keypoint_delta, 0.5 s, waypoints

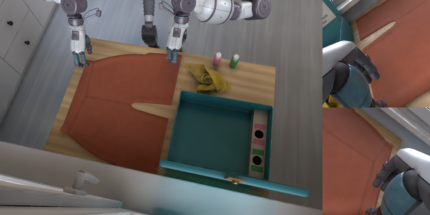R -402 1031 685, 0 100 -1, -19 -1 -98, 48, tips 22 24 153, 29 92 154, 6 94 154. L 17 1048 703, 0 100 -1, 20 1 98, 49, tips 21 -24 153, 29 -92 155, 6 -94 154. Camera 1873, -4 93 37, 100 4 0

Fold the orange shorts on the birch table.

R502546498498500494502500506t500501501i500499501m500498500 L504532508498500496502500504t500499500i500501500m500503500
